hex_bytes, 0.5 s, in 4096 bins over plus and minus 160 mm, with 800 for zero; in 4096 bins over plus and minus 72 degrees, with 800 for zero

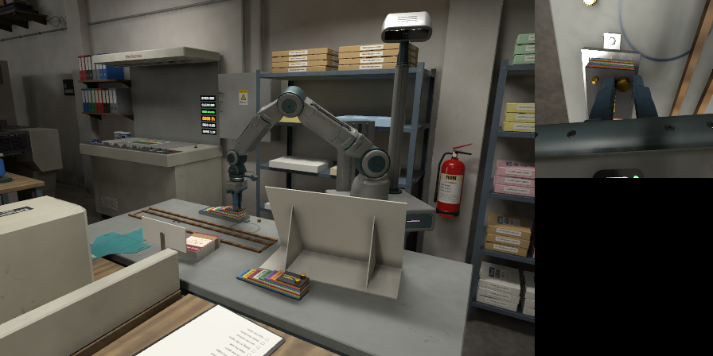R -130 472 1470, 0 100 0, -39 0 -92, 21. Base. Camera 539, 0 23 97, 100 -1 0

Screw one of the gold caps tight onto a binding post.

8037FB7FA7FF7FE194D01800800800
